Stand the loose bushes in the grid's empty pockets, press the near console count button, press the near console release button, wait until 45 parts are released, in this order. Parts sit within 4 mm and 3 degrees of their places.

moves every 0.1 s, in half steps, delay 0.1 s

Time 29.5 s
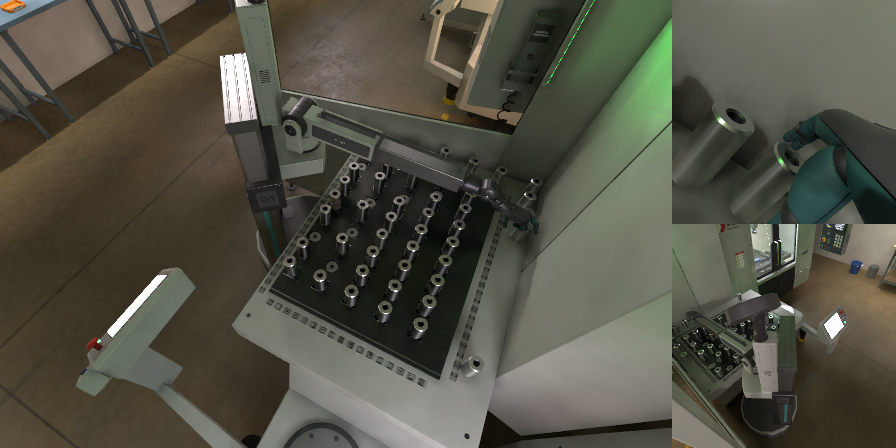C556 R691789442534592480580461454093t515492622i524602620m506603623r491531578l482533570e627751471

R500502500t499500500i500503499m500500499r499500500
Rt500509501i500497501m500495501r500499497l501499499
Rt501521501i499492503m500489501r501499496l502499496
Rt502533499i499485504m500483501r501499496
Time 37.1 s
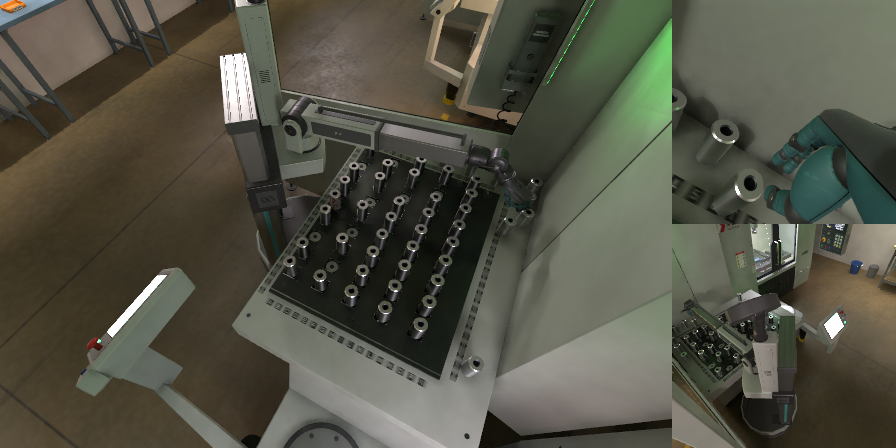C556 R677764449509599495585489448025t515527622i523568624m506568623r491532579l482532570e624718474

R507546497499496498500t500489500i500512499m500511500
R500526502t500488500i500512500m500511500
Rt500488500i500512500m500511500
R500500502t500488500i500511500m500511500
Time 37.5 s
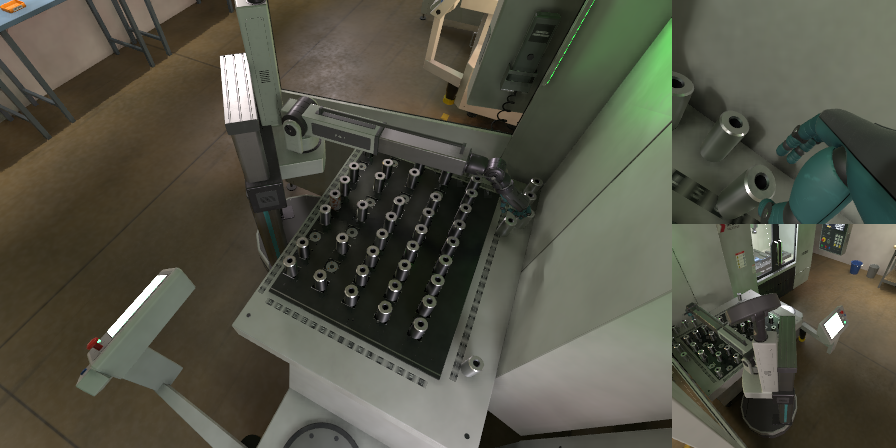C556 R679772449511599494586488451053t515514622i523582623m506582623r491532579l482532570e625726472

Rt500489500i500511499m500511500
Rt500489500i500510498m500511500
Rt500489500i500510498m500511500
Rt500489500i500509498m500511500
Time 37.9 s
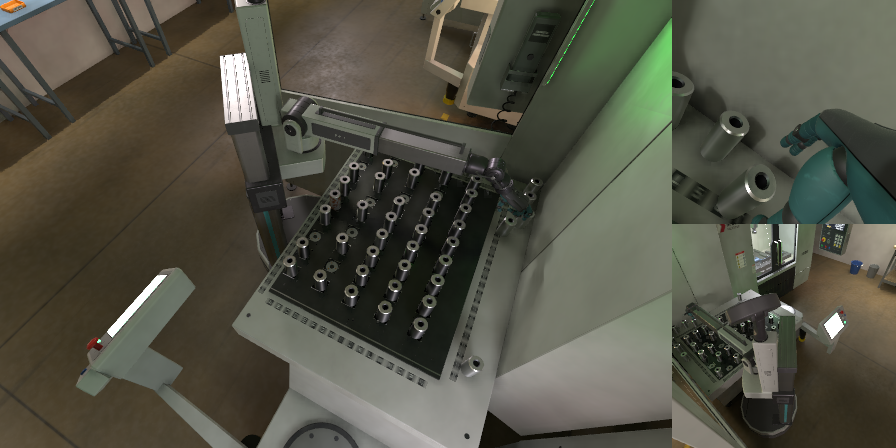C556 R679772449511599494586488451081t515500622i523595622m506596623r491532579l482532570e624726472

Rm500507500
R505502497
R514510491
R519524490t500503500i500497501m500497500
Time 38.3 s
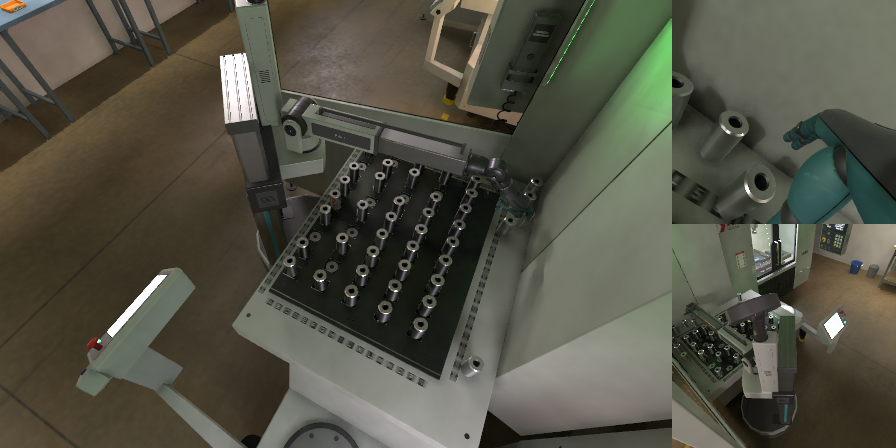C556 R679772448511599494586488451093t515490622i524602619m506604623r491532579l482532570e625727472

R514546495t500506500i500493502m500494500
R506558499t500509500i500491503m500491500
R502556500t500510500i500490503m500489500
R500548500t500510500i500490502m500489500
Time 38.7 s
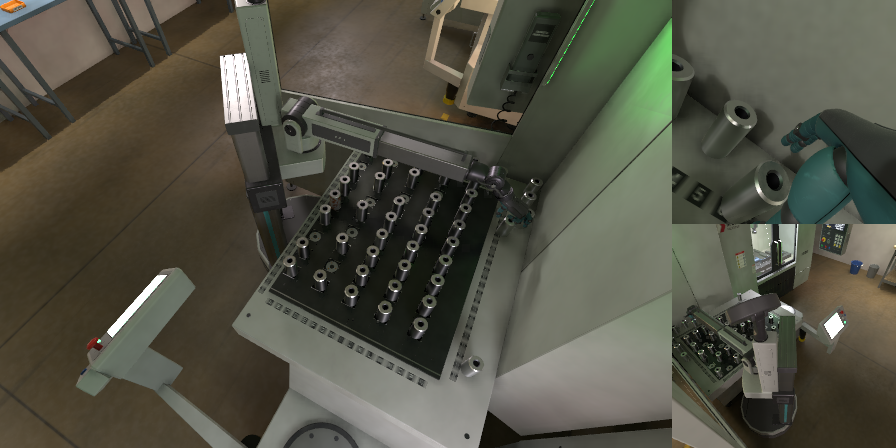C556 R682782447511599494586488451083t515498622i524595622m506597623r491532579l482532570e627734470

R500532500t500511500i500490501m500489500
R500520502t500510500i500496501m500490500
R501508502t500508500i500497500m500495500
Ri500498500m500497500
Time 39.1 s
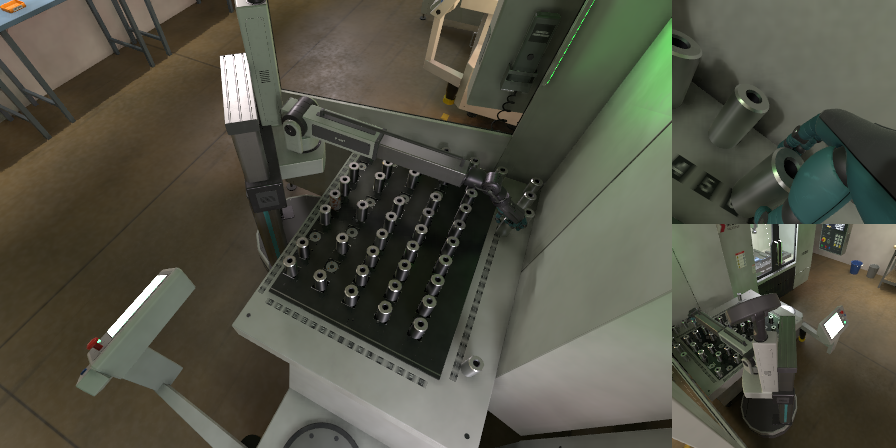C556 R681789447511599494586488451059t515510622i523585623m506584623r491532579l482532570e627741470

Rt500499500
Rt500500499i500498500
Ri500501500m500498500
Rt500499500i500502500m500499500
R500500500t500502500i500499500m500496500
Rt500504501m500494500
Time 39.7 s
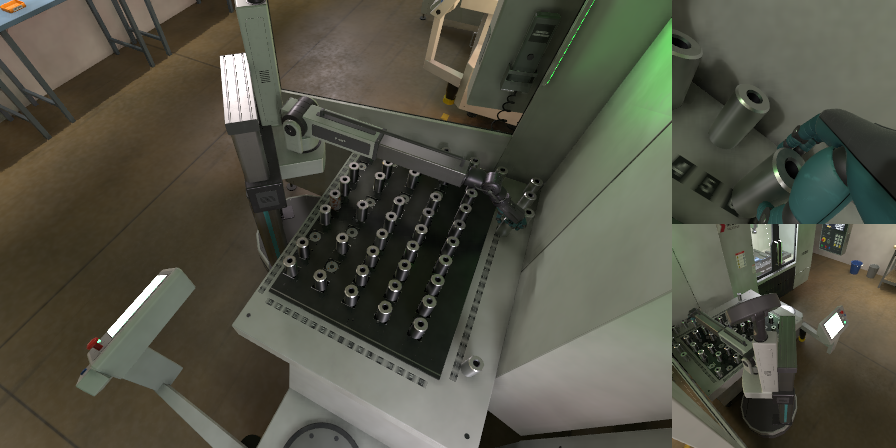C556 R682789447511599494586488451055t515512622i523584623m506581623r491532579l482532570e628741470

Rt500505500
Ri500498500m500494500
Rt500498500m500494500
Rm500494500
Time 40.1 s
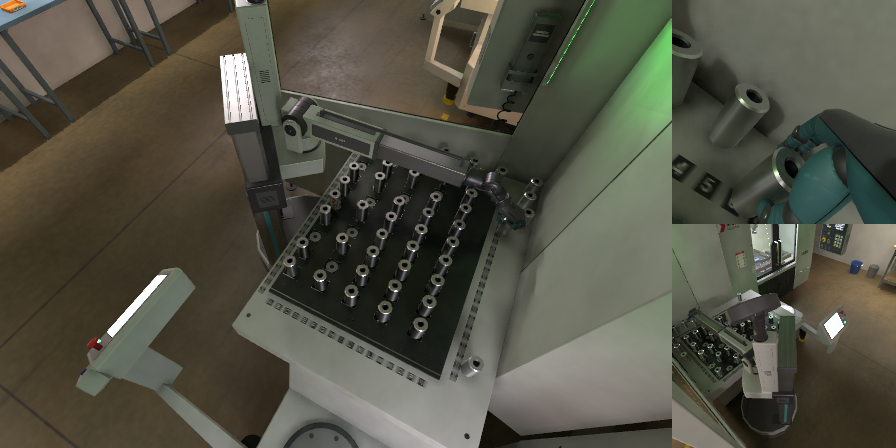C556 R682789447511599494586488451048t515515622i523582623m506575623r491532579l482532570e627741470

Ri500498500m500499500
Rm500500499
hold
hold
Ri500499500
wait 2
Ri500499500
hold
Ri500499500
hold
Ri500499500
Ri500496500
Ri500493500
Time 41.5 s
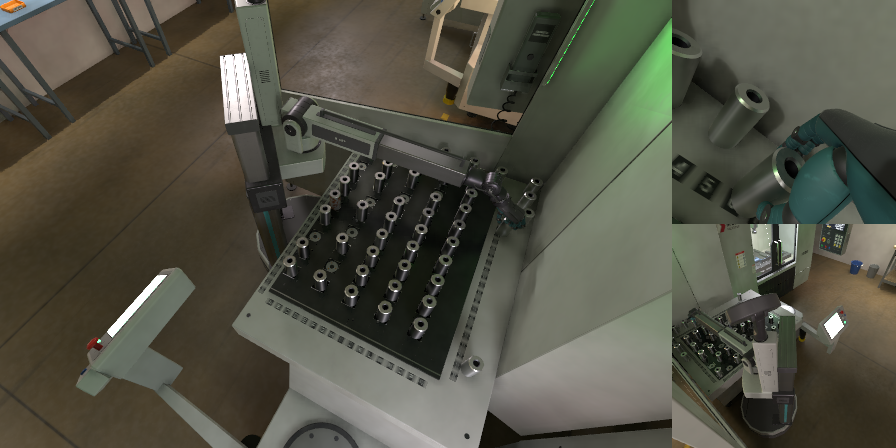C556 R682789447511599494586488451048t515513622i523578623m506575623r491532579l482532570e627741470

Ri500492500
Rt500512498i500493499m500494499r500499498l500500499
Rt502525495i499487498m500488497r501499496l501500497
Rt503535489i498481496m500483494l502499496
Ri498481496r500499496l502499496
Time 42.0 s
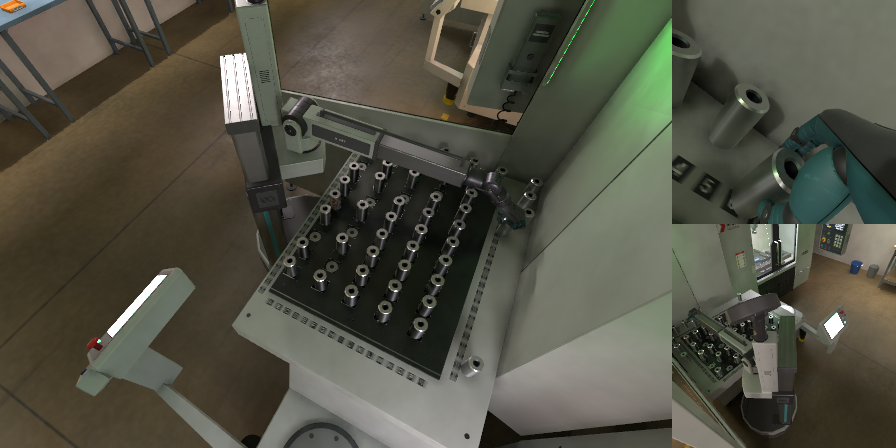C556 R682789447511599494586488451042t515516622i524574623m506573623r491531578l482532569e628741470

Rt503534489i498480496m499482494r500499496l501499496
Rt502528492i498483496m499485495r500499496l501499496
Rt502524494i498485497m499487496r500499496l501499496
R500498502r500499496l501500496
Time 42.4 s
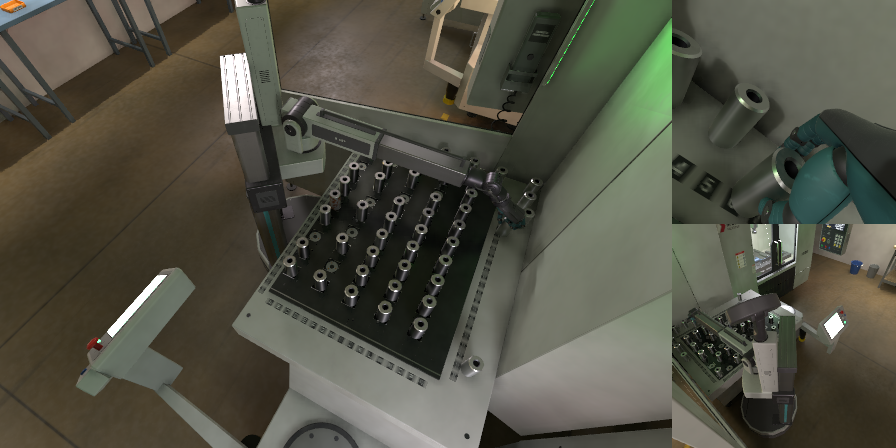C556 R682789447510599494586488450041t515516622i524573623m506572623r492530573l483531564e628741470

R500488502r500499496
R500476502r500499496l500500498
R501450502t502529492i498485497m500486496r500499496l500500498
R500424502t503533490i498484497m500486495r500500496
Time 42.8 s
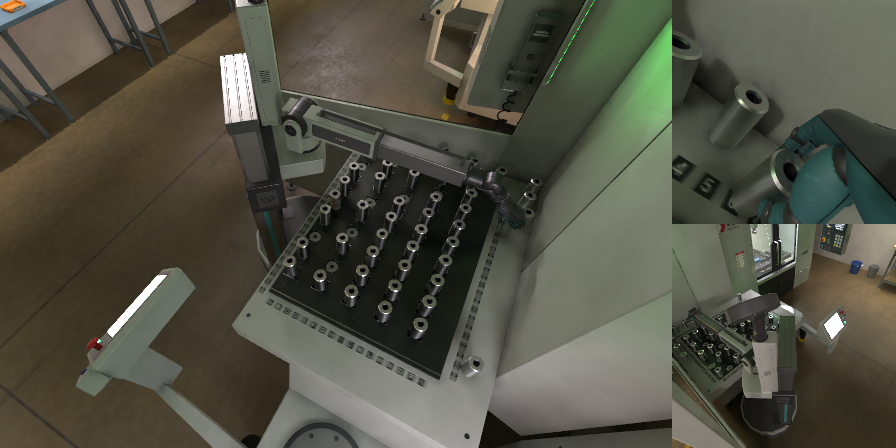C556 R682788447510599494586488451041t515515622i524572623m506571623r492529569l484530559e627740470

R493398504500502500500t503536488i498482496m500484494r500500496l500501499
R486384507500506500500l500501499
R462396520500516500500i497482496r500500497
R435424534500528500500
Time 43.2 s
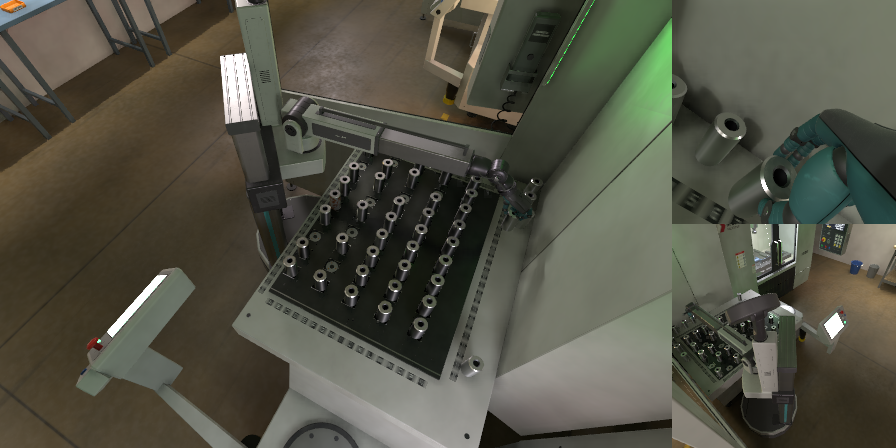C556 R681770447510599494585488449040t515516622i525572623m506571623r492528566l483531557e626724471

R416454544501536502500
R411476547501538502500
R411490547501538502500
R409492545500540502500
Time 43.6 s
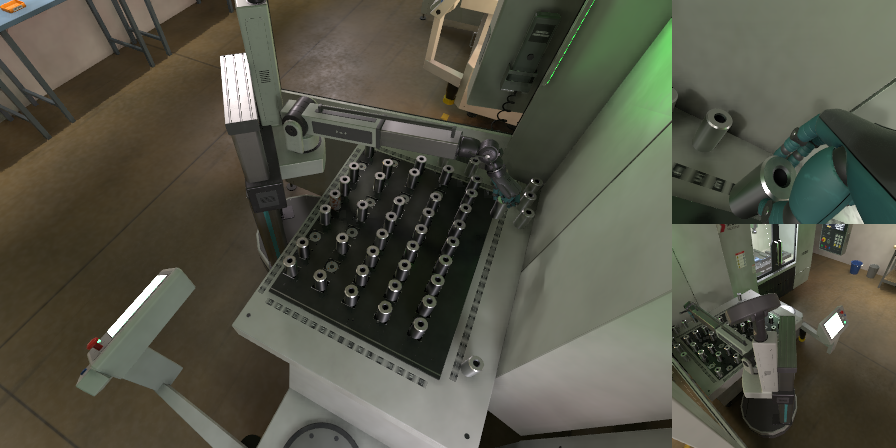C556 R665760455508599493571489430040t515516622i524572623m506571623r492528564l483531556e615716484

R411494545500540502500
R411494545501540502500
R409494546501540502500
R409494545501540502500
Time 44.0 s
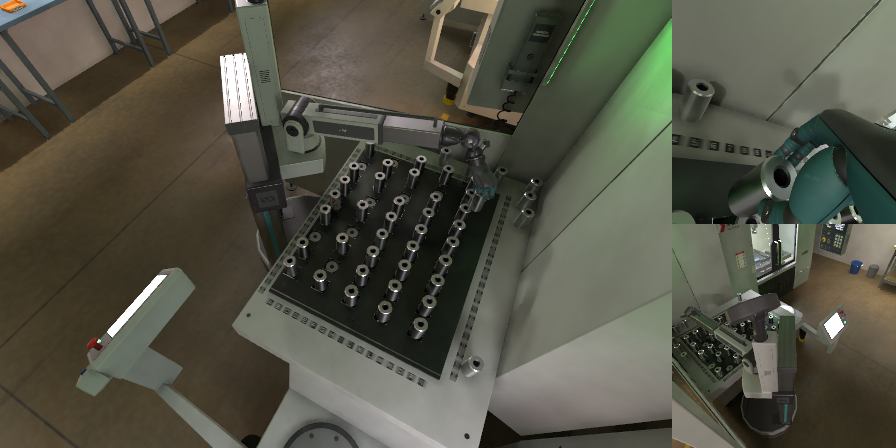C556 R646760464506599491548489413040t515516622i524572623m506571623r492528564l483531556e602716498

R411496545501540502500
R413496545503540503500
R411496545503540503500
R409494545501540504500
